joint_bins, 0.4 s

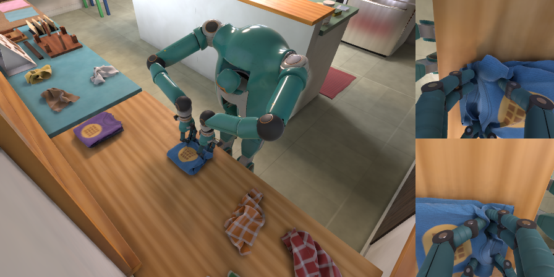R joints 70 39 -76 106 -110 80 74, 374 -51 810, 0 6 -100, -99 -13 0, 0, tips 0 -6 142, 12 8 144, -12 7 144. L joints 85 41 -96 110 -103 64 96, 359 61 806, 0 -6 -100, 99 12 -1, 37, tips 0 30 145, 12 -24 147, -12 -25 147. Torso joints 486. Base. Camera 884 626 1761, -46 -48 -74, -72 69 0

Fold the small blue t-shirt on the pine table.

128 128 128 128 128 128 128 0 128 128 128 128 128 128 128 128 128 128 128 128 129 127 128 129 102 128 131 128 128 125 128 128 125 128 128 128 128 128
